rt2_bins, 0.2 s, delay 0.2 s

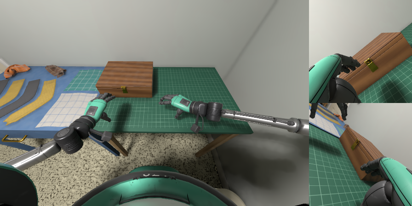R 423 -76 82, 27 36 -89, 53 72 45, 96, tips 15 -12 123, 21 104 125, 4 106 126, -13 107 122, -28 105 102. L 401 217 124, 55 -6 -84, -83 11 -55, 96, tips 15 12 123, 21 -105 124, 4 -106 125, -12 -106 121, -28 -104 102. Base. Head 0 48. Camera 109 0 545, 61 0 -79, 0 -100 0

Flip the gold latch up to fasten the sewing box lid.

1 128 128 128 128 128 128 0 128 128 128 128 128 128 128 128 128 128 128 128 128 128 128 128 128 128 128 128 128 2 128 128 128 128 128 128 128 128 128 128 128 128 128 128 128 128 128 128 128 128
